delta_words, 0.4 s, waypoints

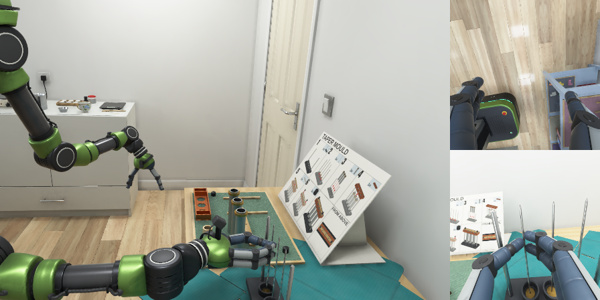R 118 443 634, 99 0 13, 13 0 -99, 0, tips 0 -10 145, 12 7 147, -12 7 147. L -322 658 1366, 1 100 1, 99 -1 -12, 126, tips 0 75 145, 12 -74 147, -12 -74 147. Base. Camera 1407, 2 33 95, 100 -5 0

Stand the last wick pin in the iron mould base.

R down 2 tipaway 0 open 8t500496500i500505500m500505500 L right 0 B500500500
